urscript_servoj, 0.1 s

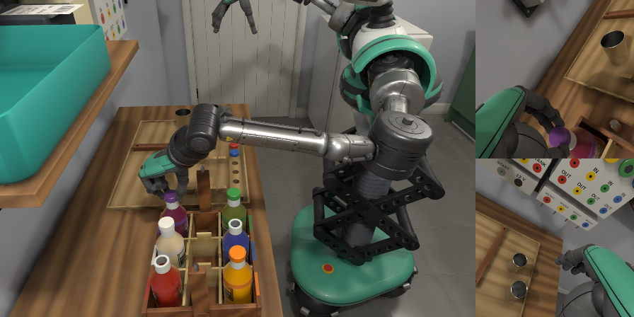R joints 126 25 -76 100 -99 100 -107, 483 -4 372, 0 0 -100, 100 0 0, 96, tips 15 -12 123, 21 106 124, 4 106 125, -13 107 122, -28 104 102. L joints 84 86 -65 79 103 -65 -27, 527 533 174, 0 0 -100, -96 29 0, 20, tips 16 -29 124, 23 -64 126, 6 -64 125, -10 -43 55, -22 -42 51. Torso joints 193. Base. Camera 299 1026 641, 14 -80 -58, -99 -17 0
servoj([2.1965, 0.4376, -1.3314, 1.7423, -1.7332, 1.7483, -1.8744]) # right
rq_move(0) # right
set_thumb([0.015, -0.012, 0.123]) # right
set_index([0.021, 0.106, 0.124]) # right
set_middle([0.004, 0.106, 0.125]) # right
set_ring([-0.013, 0.107, 0.122]) # right
set_little([-0.028, 0.104, 0.102]) # right
servoj([1.4640, 1.4976, -1.1272, 1.3824, 1.8016, -1.1286, -0.4642]) # left
rq_move(202) # left
set_thumb([0.016, -0.029, 0.124]) # left
set_index([0.023, -0.064, 0.126]) # left
set_middle([0.006, -0.064, 0.125]) # left
set_ring([-0.010, -0.043, 0.055]) # left
set_little([-0.022, -0.042, 0.051]) # left
set_torso([0.193])
set_base([0.000, 0.000, 0.0000])

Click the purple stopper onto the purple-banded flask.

servoj([2.1962, 0.4299, -1.3342, 1.7319, -1.7352, 1.7469, -1.8777]) # right
servoj([1.4420, 1.4924, -1.1415, 1.3708, 1.8108, -1.1035, -0.4809]) # left
rq_move(242) # left
set_thumb([0.020, -0.060, 0.112]) # left
set_index([0.021, -0.046, 0.120]) # left
set_middle([0.005, -0.050, 0.119]) # left
set_little([-0.021, -0.042, 0.051]) # left
set_base([0.000, 0.000, -0.0001])
